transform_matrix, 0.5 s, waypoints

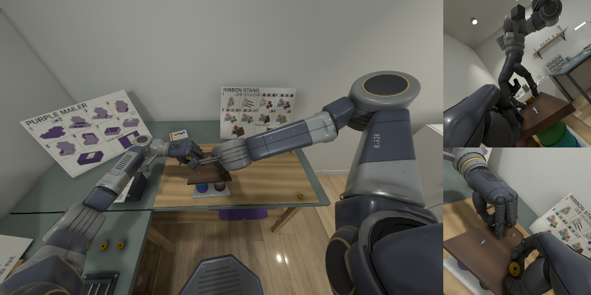R 441 -54 164, -1 -1 -100, 99 10 -1, 32, tips 15 23 124, 24 70 126, 7 70 125, -10 41 63, -22 39 58. L 482 14 154, -18 -69 -70, 18 67 -72, 0, tips 21 -44 80, 17 -49 125, 6 -44 75, -10 -40 66, -23 -38 59. Base. Camera 109 -12 642, 67 -10 -73, -15 -99 0
right matrix: -0.100 0.995 -0.006 0.441 0.995 0.100 -0.006 -0.054 -0.005 -0.006 -1.000 0.164; gripper: 0.032; thumb: 0.015 0.023 0.124; index: 0.024 0.070 0.126; middle: 0.007 0.070 0.125; ring: -0.010 0.041 0.063; little: -0.022 0.039 0.058
left matrix: -0.966 0.184 -0.184 0.482 0.260 0.673 -0.693 0.014 -0.003 -0.717 -0.697 0.154; gripper: 0.000; thumb: 0.021 -0.044 0.080; index: 0.017 -0.049 0.125; middle: 0.006 -0.044 0.075; ring: -0.010 -0.040 0.066; little: -0.023 -0.038 0.059
base: 0.000 0.000 0.000

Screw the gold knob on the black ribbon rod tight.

right matrix: -0.737 0.676 0.001 0.443 0.676 0.737 -0.005 -0.054 -0.004 -0.003 -1.000 0.164; ring: -0.010 0.040 0.066; little: -0.021 0.039 0.059
left matrix: -0.966 0.182 -0.184 0.482 0.258 0.686 -0.680 0.013 0.003 -0.705 -0.710 0.141; index: 0.020 -0.034 0.119; ring: -0.010 -0.041 0.066
